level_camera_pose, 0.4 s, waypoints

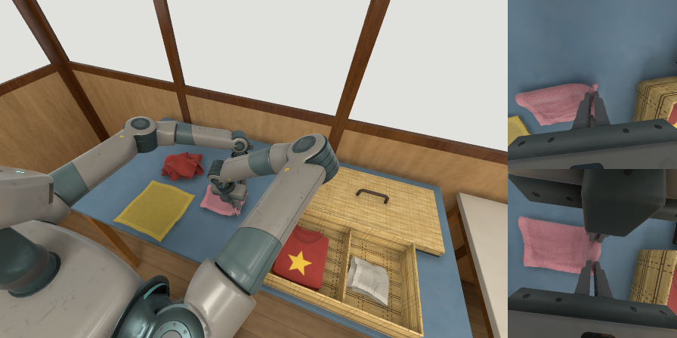R -67 817 561, 16 98 15, 94 -10 -33, 9. L -44 817 629, 4 98 -22, 94 -11 -32, 8. Base. Camera 1658, 1 72 69, 100 -1 0
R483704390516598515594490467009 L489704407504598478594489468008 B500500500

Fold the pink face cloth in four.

R476700393527596510591478466005 L482700410515595475593477470004
